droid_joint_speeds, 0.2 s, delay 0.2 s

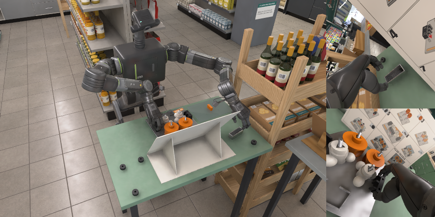R joints 118 26 -121 136 54 -75 115, 375 -77 46, 0 -4 -100, 100 4 0, 51, tips 15 15 124, 24 80 125, 6 82 125, -10 41 60, -22 40 54. L joints 82 45 -73 86 45 -81 43, 617 314 77, -4 24 -97, -99 -15 0, 46, tips 15 -16 125, 24 -77 125, 6 -77 125, -10 -40 66, -21 -39 60. Torso joints 259. Base. Camera 1319 -508 992, -70 35 -63, 46 89 -1

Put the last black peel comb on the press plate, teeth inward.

[0.00, 0.00, 0.00, 0.00, 0.00, 0.00, 0.00, 0.45, 0.000, -0.015, 0.000, 0.000, 0.011, 0.000, 0.000, 0.011, 0.000, 0.000, 0.000, 0.000, 0.000, 0.000, 0.000, -0.14, -0.10, -0.04, -0.02, -0.14, 0.05, 0.18, 0.60, 0.000, -0.006, 0.000, 0.000, 0.005, 0.000, 0.000, 0.006, 0.000, 0.000, -0.005, 0.000, 0.005, 0.003, 0.004, 0.000, 0.000, 0.000, 0.00]
